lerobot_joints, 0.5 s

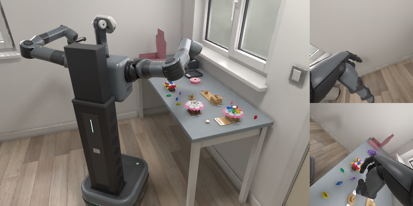R joints 90 147 -82 135 136 -64 -40, 339 -405 205, 0 0 -100, 74 67 0, 8, tips 17 29 108, 25 63 109, 6 44 75, -13 40 67. L joints 89 135 -81 121 -99 75 -121, 396 482 221, 1 0 -100, -64 -77 0, 71, tips 17 13 122, 29 -105 124, 6 -44 75, -13 -40 67. Torso joints 530. Base. Camera -1020 -681 757, 82 29 -49, 32 -95 -1
{"right_j1.pos": 89.7, "right_j2.pos": 146.8, "right_j3.pos": -81.8, "right_j4.pos": 135.0, "right_j5.pos": 135.6, "right_j6.pos": -64.1, "right_j7.pos": -39.8, "right_grip.pos": 8, "right_thumb_x.pos": 17.1, "right_thumb_y.pos": 29.4, "right_thumb_z.pos": 107.5, "right_index_x.pos": 25.4, "right_index_y.pos": 63.1, "right_index_z.pos": 108.9, "right_middle_x.pos": 5.6, "right_middle_y.pos": 43.7, "right_middle_z.pos": 74.9, "right_ring_x.pos": -13.1, "right_ring_y.pos": 40.4, "right_ring_z.pos": 66.6, "left_j1.pos": 89.4, "left_j2.pos": 135.0, "left_j3.pos": -80.5, "left_j4.pos": 121.3, "left_j5.pos": -98.8, "left_j6.pos": 75.1, "left_j7.pos": -121.3, "left_grip.pos": 74, "left_thumb_x.pos": 16.8, "left_thumb_y.pos": 12.9, "left_thumb_z.pos": 121.8, "left_index_x.pos": 29.0, "left_index_y.pos": -104.9, "left_index_z.pos": 123.5, "left_middle_x.pos": 5.6, "left_middle_y.pos": -43.9, "left_middle_z.pos": 75.1, "left_ring_x.pos": -13.1, "left_ring_y.pos": -40.1, "left_ring_z.pos": 67.0, "t1.pos": 529.6, "forward.pos": 0.0, "left.pos": 0.0, "turn_left.pos": 0.0}

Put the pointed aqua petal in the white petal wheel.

{"right_j1.pos": 90.6, "right_j2.pos": 146.3, "right_j3.pos": -82.4, "right_j4.pos": 134.8, "right_j5.pos": 135.0, "right_j6.pos": -64.5, "right_j7.pos": -39.2, "right_grip.pos": 8, "right_thumb_x.pos": 17.2, "right_thumb_y.pos": 29.4, "right_thumb_z.pos": 107.6, "right_index_x.pos": 25.9, "right_index_y.pos": 63.3, "right_index_z.pos": 108.9, "right_middle_x.pos": 5.6, "right_middle_y.pos": 43.7, "right_middle_z.pos": 75.0, "right_ring_x.pos": -13.3, "right_ring_y.pos": 40.4, "right_ring_z.pos": 65.9, "left_j1.pos": 89.3, "left_j2.pos": 134.3, "left_j3.pos": -80.4, "left_j4.pos": 120.9, "left_j5.pos": -98.9, "left_j6.pos": 75.4, "left_j7.pos": -121.1, "left_grip.pos": 74, "left_thumb_x.pos": 16.8, "left_thumb_y.pos": 12.6, "left_thumb_z.pos": 122.0, "left_index_x.pos": 29.1, "left_index_y.pos": -105.0, "left_index_z.pos": 123.5, "left_middle_x.pos": 5.6, "left_middle_y.pos": -43.9, "left_middle_z.pos": 75.3, "left_ring_x.pos": -12.9, "left_ring_y.pos": -39.7, "left_ring_z.pos": 67.1, "t1.pos": 528.9, "forward.pos": 1.6, "left.pos": 0.0, "turn_left.pos": -4.5}
